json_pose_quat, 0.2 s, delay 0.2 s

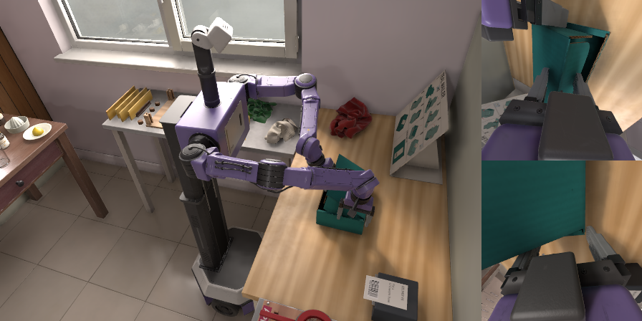R 620 -138 93, -10 1 -100, 99 -5 -10, 93. L 526 -42 154, 49 -3 -87, -87 6 -49, 50. Base. Camera 611 -1069 1219, -31 68 -66, 94 32 -11
{"right": {"position": [0.620, -0.138, 0.093], "rotation": [0.039, -0.723, -0.690, 0.030], "gripper": 0.093}, "left": {"position": [0.526, -0.042, 0.154], "rotation": [0.172, -0.659, 0.709, -0.184], "gripper": 0.050}, "base": [0.000, 0.000, 0.000]}

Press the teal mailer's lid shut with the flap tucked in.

{"right": {"position": [0.620, -0.139, 0.081], "rotation": [0.030, -0.721, -0.692, 0.029], "gripper": 0.094}, "left": {"position": [0.516, -0.041, 0.117], "rotation": [0.148, -0.664, 0.715, -0.160]}}
